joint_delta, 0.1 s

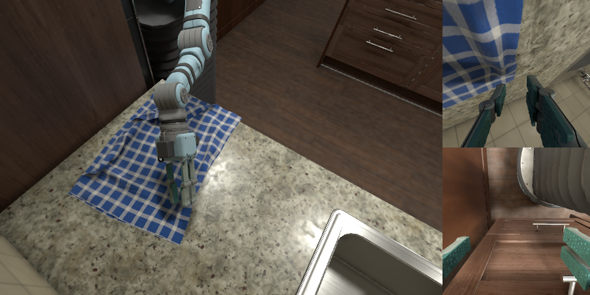R joints -16 13 125 13 -108 8, 223 -252 737, 0 0 -100, 0 100 0, 120. L joints 57 31 44 -1 -55 -12, 615 586 973, 58 53 -62, -29 85 44, 30. Torso joints 331. Camera 747 768 1527, -46 -28 -85, -57 82 3

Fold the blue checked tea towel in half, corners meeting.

L495517585545392484500
